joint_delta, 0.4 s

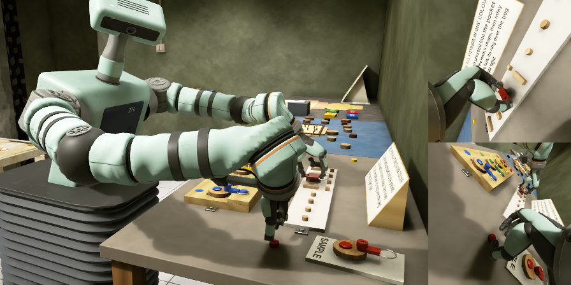R joints 89 59 -49 53 147 -107 -41, 665 -278 823, 0 0 -100, 2 100 0, 15, tips 14 20 91, 14 58 92, 5 36 62. L joints 98 32 -59 79 75 -117 91, 688 61 830, 4 33 -94, -100 3 -3, 19, tips 13 -17 104, 12 -61 106, 5 -37 59. Torso joints 91. Base. Camera 776 -846 1118, -35 91 -23, 93 37 1

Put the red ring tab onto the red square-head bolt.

R500500500500500500500501t500500500i500500500m500500500 L447564565558495623458485t500495499i500505499m500500500 B500500500
